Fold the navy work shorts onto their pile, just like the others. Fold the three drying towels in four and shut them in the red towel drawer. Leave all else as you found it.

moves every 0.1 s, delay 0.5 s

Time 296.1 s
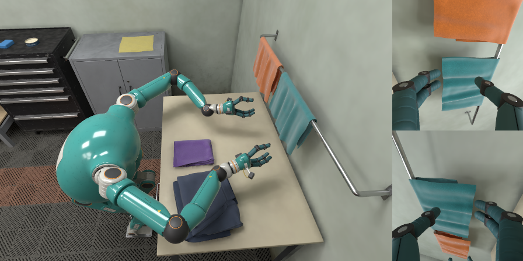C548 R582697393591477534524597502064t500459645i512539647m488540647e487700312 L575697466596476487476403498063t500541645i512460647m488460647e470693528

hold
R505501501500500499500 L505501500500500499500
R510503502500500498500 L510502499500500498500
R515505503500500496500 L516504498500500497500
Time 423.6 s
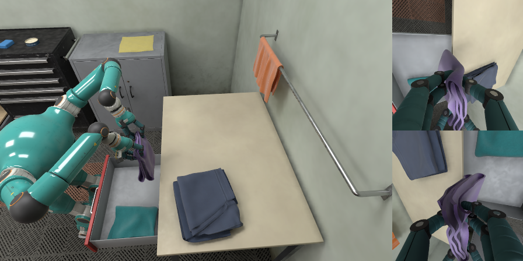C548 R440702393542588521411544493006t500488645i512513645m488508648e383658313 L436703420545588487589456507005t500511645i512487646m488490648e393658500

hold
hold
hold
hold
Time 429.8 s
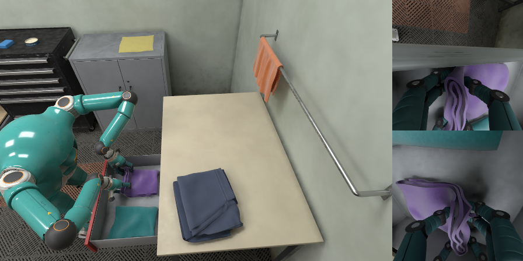C548 R408779391533589530408537492039t500471645i512528646m488526647e392696305 L405780419538593500592462508038t500528645i512473647m488473646e411696481

R499499500 L499499500
R498498500 L498498500
R497498500 L497498500
R498498500 L498498499500500501500e500495498
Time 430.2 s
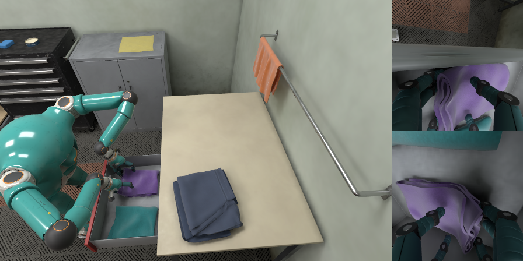C548 R408779391533589531408537492045t500468645i512531646m488531647e392696305 L405780419538593500592462508045t500532645i512470646m488469646e411696481

R498498500500500501500 L498498499
R498498500 L498498500500500501500
R498497500500500501500 L497498500
R498497500500500502500 L498497500500500502500
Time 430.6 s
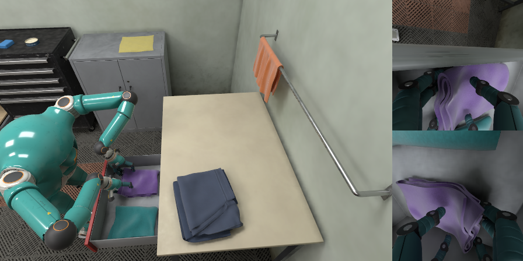C548 R408778391533589531408537492045t500469645i512530646m488530647e392696305 L404779419538593500592462508044t500531645i512470646m488470646e411695481

R497497499 L497497500
R497496499500500501500 L497496500
R496494500500500501500 L496494499500500501500
R496490500500500502500e499488501 L496490499499500502500
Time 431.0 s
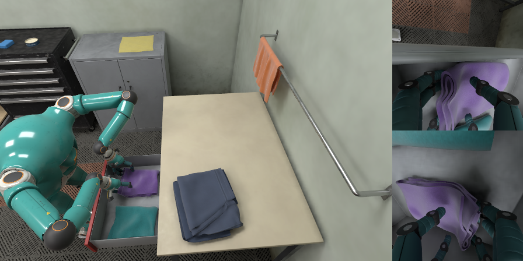C548 R407778391533589531407536492045t500469645i512530646m488530647e392695305 L403778419536593500593464508044t500531645i512470646m488470646e411694481

R497486500499500502500 L497486500499500503500
R497482500499500503500 L497482500500500503500
R498479499 L498478500
R499474499 L499474500
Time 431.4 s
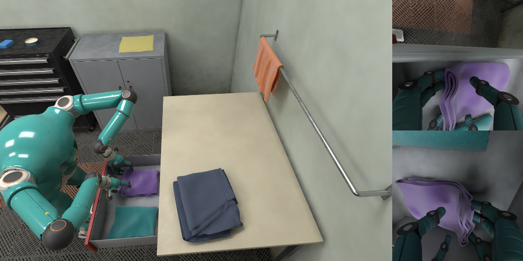C548 R405776391531590531406534492044t500469645i512530646m488530647e391693305 L402777419535594500593465508044t500531645i512470646m488470646e411693481

R501470500 L501470500
R504468501500500499500 L503467500500500499500
R509466501500500497500 L508466501500500497500
R513466501500500495500 L513466501501500495500
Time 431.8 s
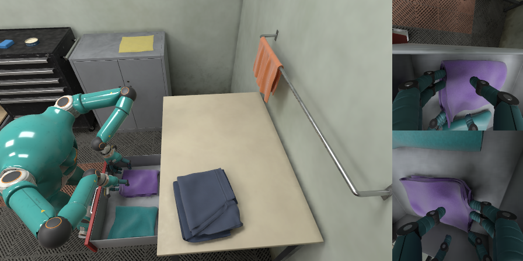C548 R404768391527591530405531492044t500469645i512530646m488530647e389686304 L400769418531595499595469508044t500531645i512470646m488470646e410687483

R519467502501500492500 L519467501501500492500e491476506
R525470502501500490500e492485498 L525470502501500490500
R529474502501500489500 L528474503501500489500
R531479503501500488500 L530478503501500488500
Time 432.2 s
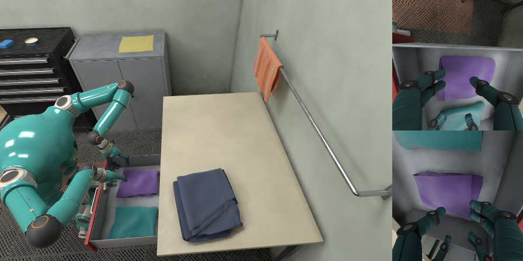C548 R405754391529591530406533492044t500469645i512530646m488530647e385678303 L402755418533594499594467508044t500531645i512470646m488470646e407678486

R524486502501500491500 L524486502501500490500
R512494501 L512494500
R503499500500500498500
R500500500500500499500
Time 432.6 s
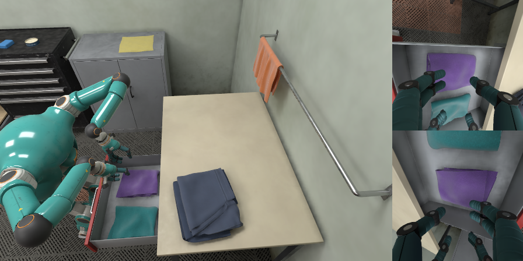C548 R414742392539586531410544492044t500469645i512530646m488530647e382672302 L411743419544590500590457507044t500531645i512470646m488470646e404670489

hold
hold
hold
B500502501
